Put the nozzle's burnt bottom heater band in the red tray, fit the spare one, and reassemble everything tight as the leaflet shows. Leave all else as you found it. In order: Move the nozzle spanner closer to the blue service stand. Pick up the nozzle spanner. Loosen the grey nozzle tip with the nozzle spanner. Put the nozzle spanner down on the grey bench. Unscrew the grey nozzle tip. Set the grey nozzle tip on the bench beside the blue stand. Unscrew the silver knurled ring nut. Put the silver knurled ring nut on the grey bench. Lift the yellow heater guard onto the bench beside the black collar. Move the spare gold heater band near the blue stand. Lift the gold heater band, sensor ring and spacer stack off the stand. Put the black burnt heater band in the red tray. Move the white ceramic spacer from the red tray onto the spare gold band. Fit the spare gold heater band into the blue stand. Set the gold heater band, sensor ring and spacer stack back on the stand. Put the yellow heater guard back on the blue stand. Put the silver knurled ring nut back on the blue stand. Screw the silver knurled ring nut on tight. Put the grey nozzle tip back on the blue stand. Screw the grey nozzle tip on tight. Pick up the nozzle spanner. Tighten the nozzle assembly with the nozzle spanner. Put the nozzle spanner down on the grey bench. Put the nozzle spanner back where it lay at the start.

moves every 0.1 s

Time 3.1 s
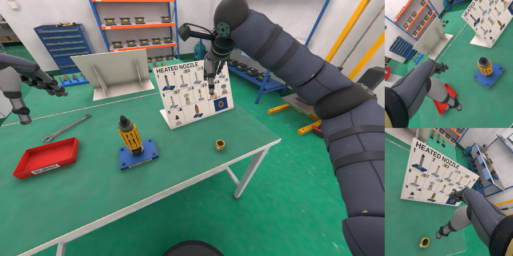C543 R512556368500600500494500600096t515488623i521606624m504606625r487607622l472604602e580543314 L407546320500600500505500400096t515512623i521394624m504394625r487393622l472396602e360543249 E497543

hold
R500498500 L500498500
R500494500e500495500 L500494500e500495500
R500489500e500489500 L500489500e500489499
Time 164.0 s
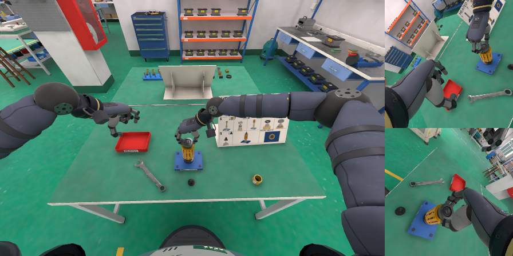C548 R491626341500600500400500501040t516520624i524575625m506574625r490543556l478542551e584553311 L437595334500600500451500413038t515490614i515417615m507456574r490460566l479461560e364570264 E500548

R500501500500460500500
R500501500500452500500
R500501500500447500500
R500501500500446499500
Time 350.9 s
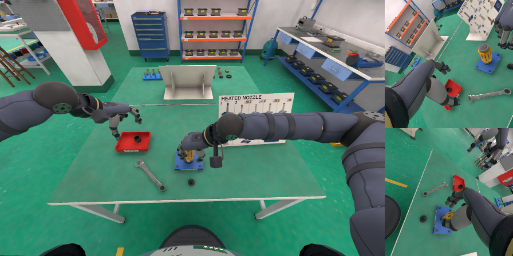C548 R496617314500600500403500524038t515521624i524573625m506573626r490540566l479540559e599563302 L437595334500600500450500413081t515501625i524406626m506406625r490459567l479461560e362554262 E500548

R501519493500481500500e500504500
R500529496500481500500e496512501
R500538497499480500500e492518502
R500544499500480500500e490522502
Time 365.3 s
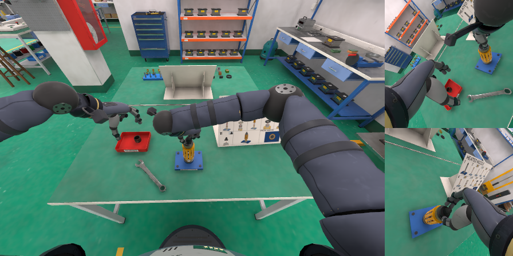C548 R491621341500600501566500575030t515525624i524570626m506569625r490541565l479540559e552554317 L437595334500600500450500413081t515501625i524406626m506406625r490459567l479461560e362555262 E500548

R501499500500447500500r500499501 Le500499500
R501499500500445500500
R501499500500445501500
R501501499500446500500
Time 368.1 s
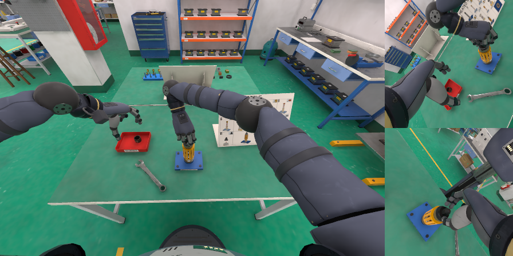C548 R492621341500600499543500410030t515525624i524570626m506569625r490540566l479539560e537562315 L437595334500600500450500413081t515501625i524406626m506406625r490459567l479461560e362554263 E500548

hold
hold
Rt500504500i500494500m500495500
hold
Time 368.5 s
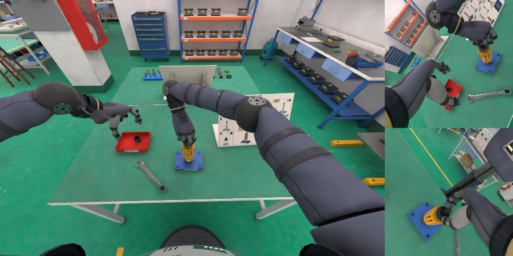C548 R492621342500600500543500410025t515527624i524567626m506567625r490540566l479539560e537562315 L437595334500600500450500413081t515501625i524406626m506406625r490459567l479461560e362554262 E500548

Ri499494499m500495500
Rt500503500i499494499m500495500
Rt500503500i500495500m500495500
Rt500503500m500495500
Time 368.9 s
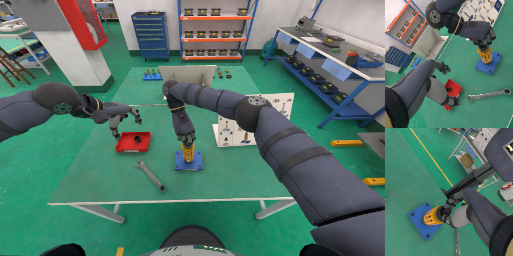C548 R492621341500600500543500410016t515530624i524560625m506562626r490540566l479539560e537561315 L437595334500600500450500413081t515501625i524406626m506406625r490459567l479461560e362554262 E500548

Rt500504500i500502500m500501500
Rt500504499i499498499m500497499
Rt501511497i499494498m500494497r500501498l500500498
Rt502517494i498490497m499489495r500500497
R500500500500512500500t502517494m499489495r500500497l501500497
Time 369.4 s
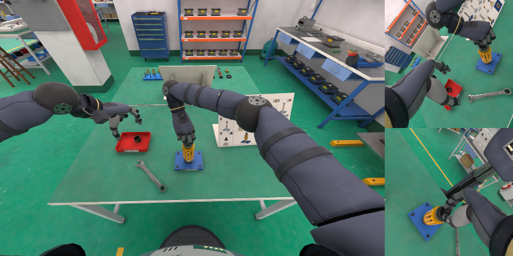C548 R492621342500600500543500410013t515532624i524559625m506561625r490541564l479539558e537561315 L437595334500600500450500413081t515501625i524406626m506406625r490459567l479461560e362554262 E500548

R500500500500533500500t502518494i498491497m499489495r500500497
R500500500500549500500i499491497r500500497l501501497
R500500500500554500500t501514495i499492497m500490496r500500497
R500500500500554501500t501512496i499493498m500491497r500500497l500500498e552508501
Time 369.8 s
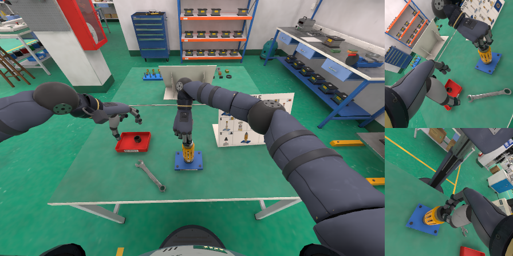C548 R492621341501600500483500401012t515533624i524559625m506561625r490540560l479540555e549566316 L437595334500600500450500413081t515501625i524406626m506406625r490459567l479461560e362554262 E500548

R500500500500554501500t501514495m500490496r500501497l500500498
R500500501500555500500t501516495i498492498m500489496l500500498e558504492
R501500501500555500500t501518494i498491497m500489495r500501498l500501498
R501500501500554501500e552495487
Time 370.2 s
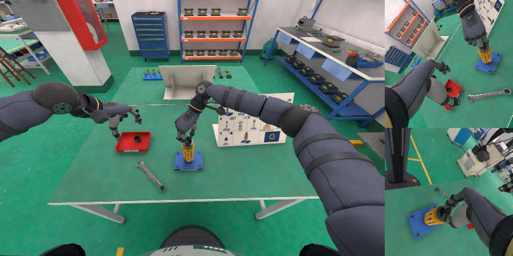C548 R492621341501600499418500443012t515533624i524558625m507561626r490541558l479540552e573567314 L437595334500600500450500413081t515501625i524406626m506406625r490459567l479461560e362554263 E500548

R501501501501553501500r500501499l500501499
R501500501501549500500e534475490
R501500501501542500500
R501501501501536500500i498492497r499501499l500501499
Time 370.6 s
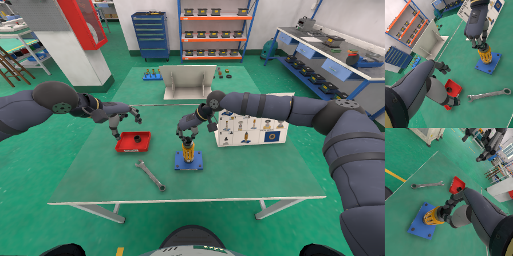C548 R491621341500600499401500510012t515533624i524558625m507561625r490542557l478541551e587559310 L437595334500600500450500413081t515501625i524406626m506406625r490459567l479461560e362554263 E500548

R502501501500534500500e508488497 Le500499500
R502501501500535500500t502517494e504499498 Le500498500
R502501501500536500500i498493497
R502501501500538500500i498492497
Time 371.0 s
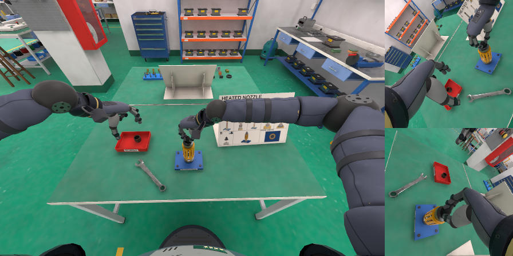C548 R492621341499600500418500557012t515533624i524559625m507561625r490543556l478542551e589556309 L437594334500600500450500413081t515501625i524406626m506406625r490459567l479461560e362553263 E500548

R501500501500543500500t501517494
R501500500500548499500
R501500501500552499500
R501501501500554500500e457511512
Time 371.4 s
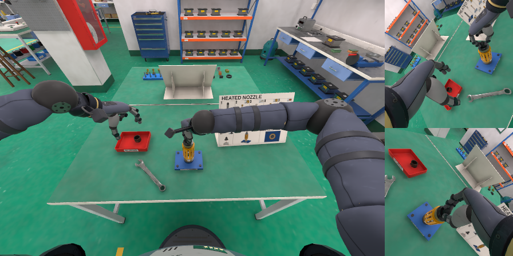C548 R492621341499600500472500596012t516533624i524559625m507561625r490543556l478542551e580561312 L437595334500600500450500413081t515501625i524406626m506406625r490459567l479461560e362553262 E500548

R501500500501555500500
R502500500500555499500e451512508 Le499504501
R501501500499555499500t499512497i499495499m499492497r500501500e451500507
R501500499499551499500t499509498i499496499m499494498e453482506
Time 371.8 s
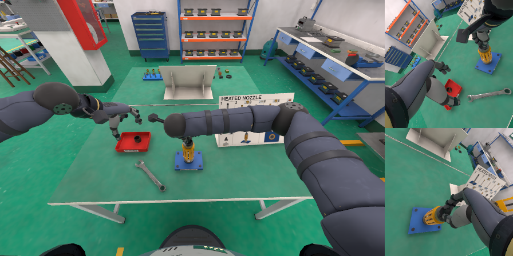C548 R491621342499600500550500586013t516532624i524558625m507560625r490543556l478542551e560565316 L437596334500600500450500413081t515501625i524406626m506406625r490459567l479461560e362555262 E500548

R501500499500532499500t500503499i500499499m500498499r500500499
R502500499500512499500t501500500i500501500m501501500r500499500
Rt501498500i500502500m501502500e499498500
Rt501497500i500503500m500503500
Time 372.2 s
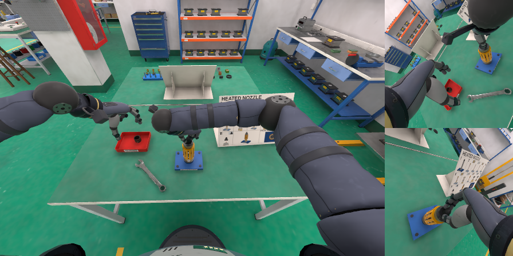C548 R492621341500600500573500568017t516530624i524561625m507562626r490542556l478542550e552562317 L437595334500600500450500413081t515501625i524406626m506406625r490459567l479461560e362555262 E500548

Rt500497500i500504500m500504500
Rt499494500i500508500m499506500r500498503l501498502
Rt499496500r500498506l501498505
Rr500499505l500499504
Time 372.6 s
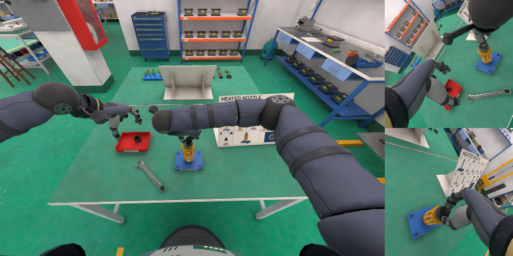C548 R492622341500600500573500568029t515525624i524568625m507568626r490540559l479540553e552562317 L437596334500600500450500413081t515501625i524406626m506406625r490459567l479461560e362555262 E500548

Rr500500503l500499506
Rr500500502
Rr500500502l501499504
Rr500500502
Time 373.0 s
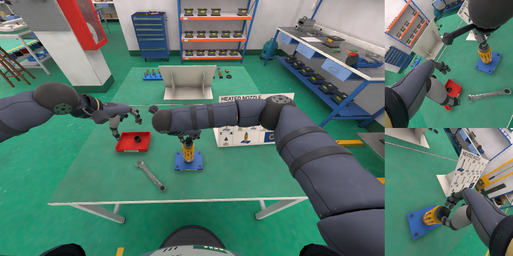C548 R492622341500600500573500569030t515524624i524569625m506569626r490540564l479539559e552562317 L437596334500600500450500413081t515501625i524406626m506406625r490459567l479461560e362555262 E500548

Rr500500502
Rr500500502
R500500500500496500500r500500502e500493501
R500500500500479500500e513480501
R500499500500460500500
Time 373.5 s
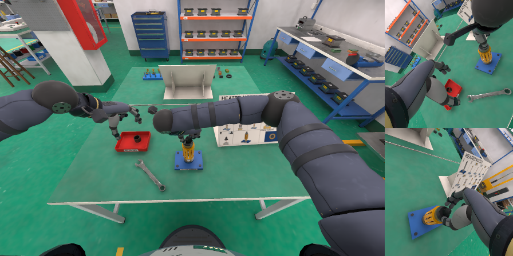C548 R492621342500600500569500573030t515524624i524569625m506569626r490540566l479539560e554557317 L437595334500600500450500413081t515501625i524406626m506406625r490459567l479461560e362554262 E500548

R501499500500450500500
R502501499500448501500
R501499500500448501500
R500500499500448500500e543492489
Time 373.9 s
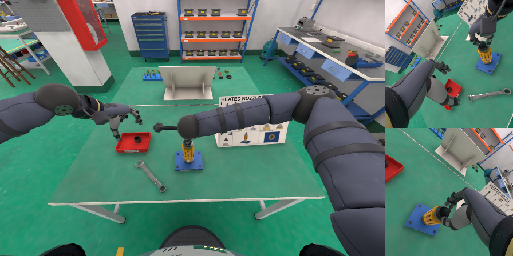C548 R492622342500600500495500600030t515524624i524569625m506569626r490540566l479539560e572554315 L437596334500600500450500413081t515501625i524406626m506406625r490459567l479461560e362555262 E500548

R499500500500448501500e538488488
R500500500500449501500
R501499500500456501500
R501500500500464501500
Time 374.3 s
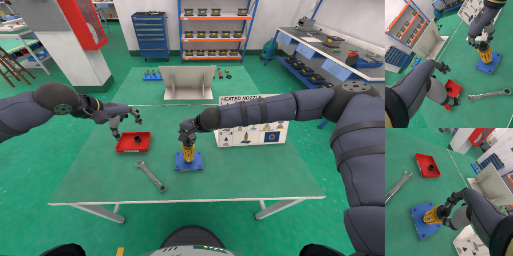C548 R492622341501600500435500576030t515524624i524569625m506569626r490540566l479539560e585548311 L437596334500600500450500413081t515501625i524406626m506406625r490459567l479461560e362555262 E500548

R500499501500468501500
R499499501500470501500
R499499501500471501500
R500500501500471500500e504527500
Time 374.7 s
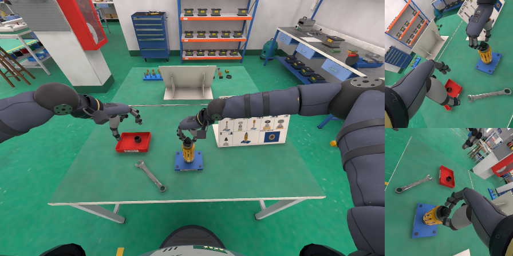C548 R492622341500600500406500534030t515524624i524569625m506569626r490540566l479539560e586546310 L437596334500600500450500413081t515501625i524406626m506406625r490459567l479461560e362555262 E500548

R500500500500469500500e503543500
R501501500499464500500e495550501
R501500500500459500500
R500501500500454500500
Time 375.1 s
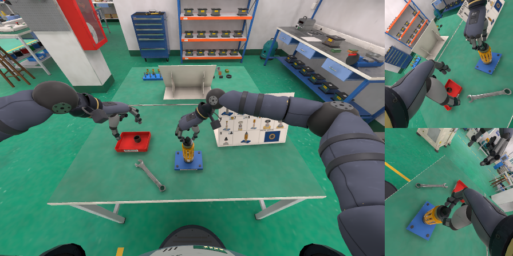C548 R492621341500600499401500483030t515524624i524569625m506569626r490540566l479539560e583563311 L437595334500600500450500413081t515501625i524406626m506406625r490459567l479461560e362555262 E500548

R499500500500451500500
R499500499500449500500
R499500500500448500500
R500500500501447499500e443493509
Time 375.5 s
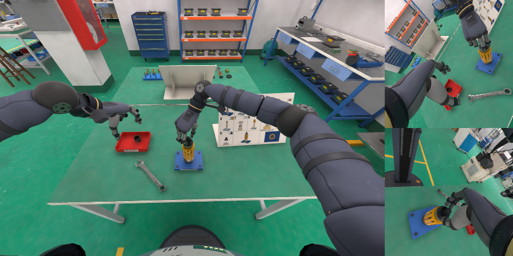C548 R492621341499600499438499421030t515524624i524569625m506569626r490540566l479539560e565567315 L437595334500600500450500413081t515501625i524406626m506406625r490459567l479461560e362555262 E500548

R500500500501447499500
R500500501501448499500
R500500500501449499500e452490499
R500499501501463498500
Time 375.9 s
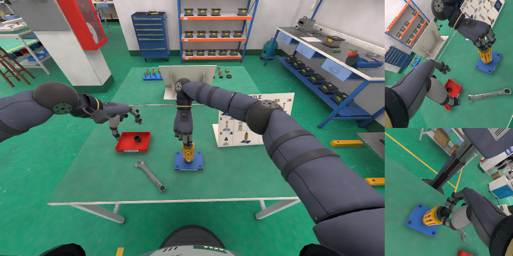C548 R492622341499600498510499400030t515524624i524569625m506569626r490540566l479539560e544564316 L437595334500600500450500413081t515501625i524406626m506406625r490459567l479461560e362555262 E500548

R501499501501483498500
hold
R501500501t500501500i500498500m500498500
Rt500505500i500495500m500494500
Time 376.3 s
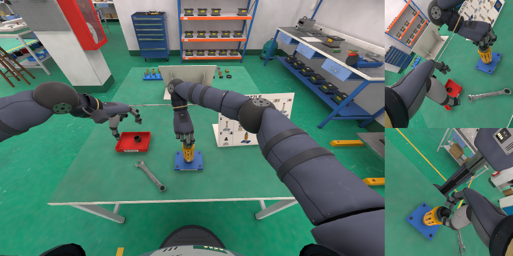C548 R492621341500600499524499403030t515524624i524569625m506569626r490540566l479539560e539563316 L437595334500600500450500413081t515501625i524406626m506406625r490459567l479461560e362555262 E500548

hold
Rt500504500i500495500m500494500
Rt500504500i500495500m500494500
Rt500504500i500495500m500494500
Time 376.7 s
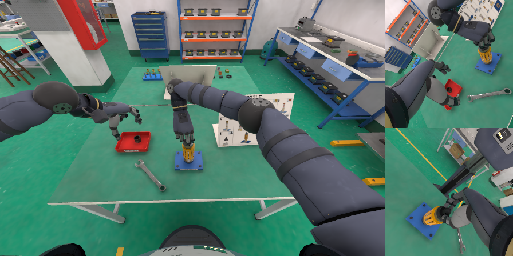C548 R492621341501600499524499403018t515530624i524562625m506562626r490540566l479539560e540563316 L437595334500600500450500413081t515501625i524406626m506406625r490459567l479461560e362555263 E500548

Rt500504500i500495500m500499499
Rt500501500i500498500m500497499
Rt501508497i499496498m500494497r500500499l500501499
Rt501515495i498494497m499490496r500500497l501500497
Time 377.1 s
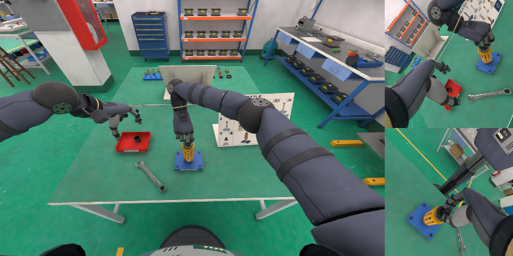C548 R492621341501600499524499403014t515531624i524560625m507561626r490540565l479539559e539563316 L437595334500600500450500413081t515501625i524406626m506406625r490459567l479461560e362555263 E500548

R501500500500501500500t501514496l501500497
R501500500501517500500i499494498r500500497l501500497
R500500500501538500500r500500497l501500497
R501500500500552501500t502514496i499493498e547507503
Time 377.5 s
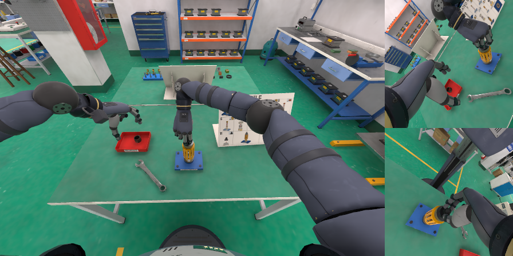C548 R492621342501600500489500401012t514532624i524560625m505559625r490540561l479539555e546565316 L437595334500600500450500413081t515501625i524406626m506406625r490459567l479461560e362555263 E500548

R501500500500556501500t503516494i498491497m500491496r500500497l500500498
R501500500500557501500t503518494i497490497m500490496l500500498
R501500500500557501500r500501497e560502491
R501500500500556501500l500501498
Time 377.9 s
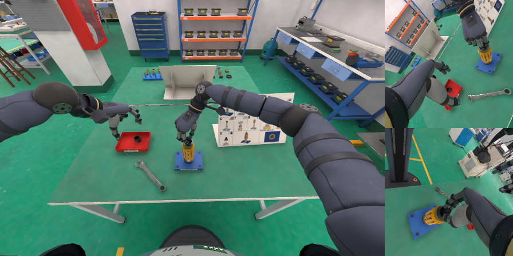C548 R492621342501600500419500441012t514533624i524560625m506559626r490540558l479539553e570567314 L437595334500600500450500413081t515501625i524406626m506406625r490459567l479461560e362555262 E500548

R501500500500554501500
R500500500500549501500e538481489
R500500500500541501500t504517494i498489496r499501499l500501499e522464495
R500500501500536500500e510451498 Le499499500
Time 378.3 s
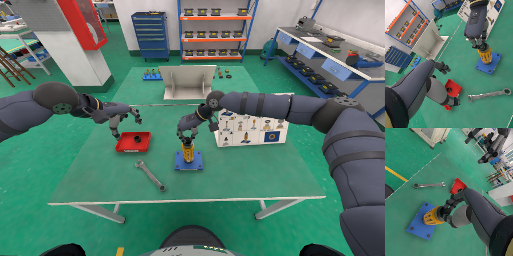C548 R491622342500600500400500505012t514533624i524560625m506559626r490541557l478541551e585559310 L437595334500600500450500413081t515501625i524406626m506406625r490459567l479461560e362555262 E500548

R501500501500533500500t504516495i498490497m500491496r500501499l500501499e500450499
R501500500500529500500t503517494i498490496r500501499
R501500500500527500500t502516494e492467499
R501500500500526500500t502512496i498492497m500494497r500501499l500501500
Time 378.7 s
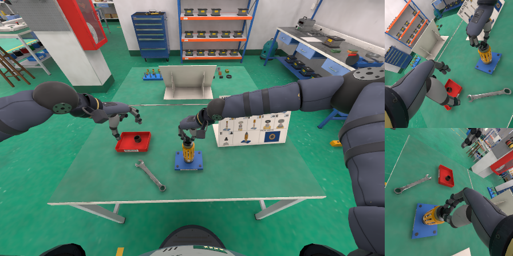C548 R492621341500600500411500545012t515533624i524560625m506558626r490542556l478541551e584541310 L437595334500600500450500413081t515501625i524406626m506406625r490459567l479461560e362555262 E500548

R501500499499526500500
R501500499499532500500
R501500500500538500500t503514495i498491497m500492496e492512505
R501500500501543500500t504516495i498489497m500490496
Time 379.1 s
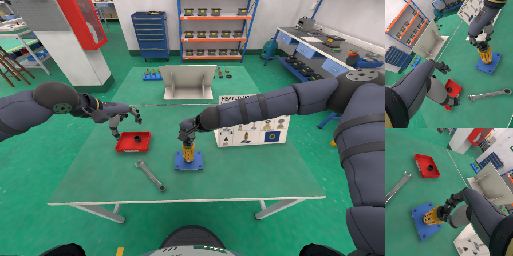C548 R492622341499600500442500582012t515533624i524560625m506559625r490543556l478542551e582542311 L437595334500600500450500413081t515501625i524406626m506406625r490459567l479461560e362555262 E500548

R500500500500549500500t503517494i498489496e470512511
R500500501500555500500t502512496i498491497m500493497
R500500500500556500500t502514496i497490497m500493497e454509511
R500500500500556500500t503517494i497490496m500492496
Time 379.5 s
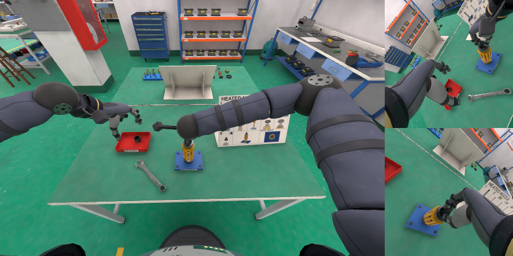C548 R492621342499600501517499599012t515532624i524559625m506558625r490543556l478542551e567547316 L437595334500600500450500413081t515501625i524406626m506406625r490459567l479461560e362554263 E500548

R500500500499557499500t503519494e452515506
R500500500499550499500t503513496i499494498m500495498
R500500500500529499500t501503499i500499500m500499500
Rt501499500i501502500m500502500
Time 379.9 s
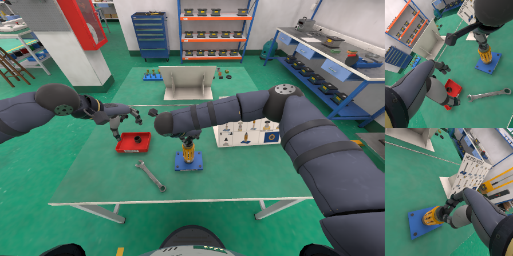C548 R492623342500600501567499574013t513531624i524560625m506558626r490543556l478542551e552554317 L437596334500600500450500413081t515501625i524406626m506406625r490459567l479461560e362555262 E500548

Rt502498500i500503500m500503500
R500500500t502497500i500504500m500504500
Rt501495500i500507500m500507500r500500501l500500501
Rt501493500i500507500m500509500r500499504l501498503
